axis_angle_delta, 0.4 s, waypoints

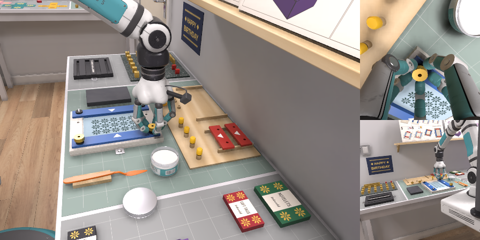R 540 -142 44, 0 0 -100, -87 50 0, 27, tips 0 -20 147, 21 -7 147, 13 18 146, -13 18 147, -20 -7 147. Base. Camera 230 -668 462, 51 66 -55, 81 -58 6

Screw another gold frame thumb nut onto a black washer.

position: 0.0 0.0 0.0; rotation: -0.29 0.75 0.60 0.2; gripper: 0.6; thumb: 0.0 0.9 -0.4; index: -1.2 0.4 -0.6; middle: -0.7 -1.0 -0.6; ring: 0.8 -1.1 -0.7; little: 1.3 0.4 -0.7
base: 0.0 0.0 0.0
